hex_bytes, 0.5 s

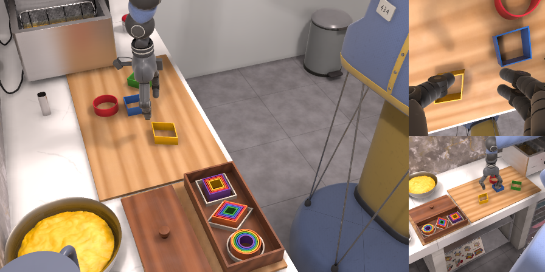R -161 866 1119, 1 100 4, 2 -4 100, 73, tips 0 -49 177, 15 47 178, -15 47 178. Base. Camera 958, 0 67 75, 100 0 0

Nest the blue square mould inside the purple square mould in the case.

A33B428BC7FF82F45083D800800800800800800800800800800800800
